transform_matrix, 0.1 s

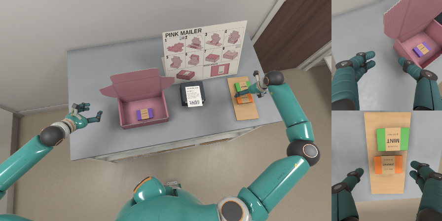R 507 -553 939, 14 -2 -99, -2 -100 1, 102, tips 0 -60 146, 12 59 147, -12 59 146. L 530 226 1024, 58 -40 -71, -57 -82 0, 50, tips 0 34 145, 12 -33 146, -12 -33 146. Base. Camera 203 -45 1852, 30 -7 -95, -18 -98 1
right matrix: 0.989 -0.022 0.143 0.507 -0.020 -1.000 -0.016 -0.553 0.143 0.013 -0.990 0.939; gripper: 0.102; thumb: 0.000 -0.060 0.146; index: 0.012 0.059 0.147; middle: -0.012 0.059 0.146
left matrix: 0.585 -0.566 0.581 0.530 -0.398 -0.824 -0.404 0.226 0.707 0.005 -0.707 1.024; gripper: 0.050; thumb: 0.000 0.034 0.145; index: 0.012 -0.033 0.146; middle: -0.012 -0.033 0.146
base: 0.000 0.000 0.000

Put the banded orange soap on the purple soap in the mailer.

right matrix: 0.990 -0.023 0.143 0.506 -0.021 -1.000 -0.016 -0.555 0.143 0.013 -0.990 0.912; gripper: 0.097; thumb: 0.000 -0.055 0.147; index: 0.012 0.056 0.148; middle: -0.012 0.055 0.147
left matrix: 0.585 -0.566 0.580 0.530 -0.398 -0.824 -0.404 0.226 0.707 0.005 -0.707 1.024
